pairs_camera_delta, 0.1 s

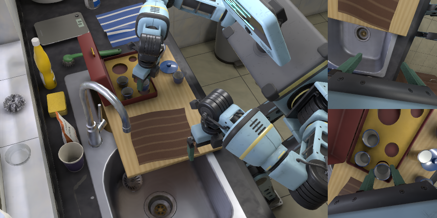R -75 -97 1462, -14 55 82, 51 -68 54, 43. L 137 124 1176, 2 63 77, 94 -27 20, 110. Base. Camera 1141, -1 -63 -77

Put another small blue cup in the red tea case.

R: position x=+2 y=+10 z=+13 grip=-8 | L: position x=+0 y=+0 z=+0 | base forward=+0 left=+0 turn_left=+0.0
